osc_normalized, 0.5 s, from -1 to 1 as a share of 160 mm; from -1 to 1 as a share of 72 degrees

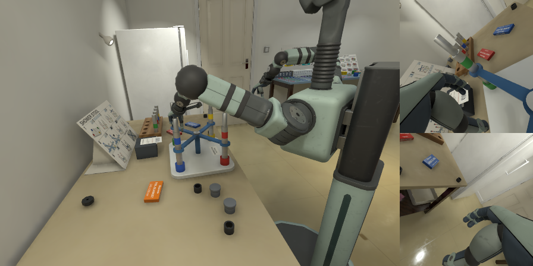R 475 -321 223, -1 0 -100, 97 -26 -1, 64, tips 12 0 105, 20 77 105, 5 77 106, -9 34 55. L 583 230 175, 7 -8 -99, -99 13 -8, 59, tips 12 -3 104, 20 -75 106, 5 -75 105, -9 -34 56. Base. Camera -149 755 521, 68 -62 -40, -69 -72 -5

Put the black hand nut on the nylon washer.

[0.000, 0.002, 0.001, 0.000, 0.000, 0.000, -0.61, 0.000, 0.000, 0.000, 0.000, 0.000, 0.000, 0.000, 0.000, 0.000, 0.000, 0.000, 0.000, 0.319, 0.618, -0.119, -0.079, -0.022, 0.254, -0.38, 0.001, -0.001, 0.000, 0.000, 0.008, 0.000, 0.000, 0.011, 0.000, 0.000, 0.006, 0.003, 0.000, 0.000, 0.000]
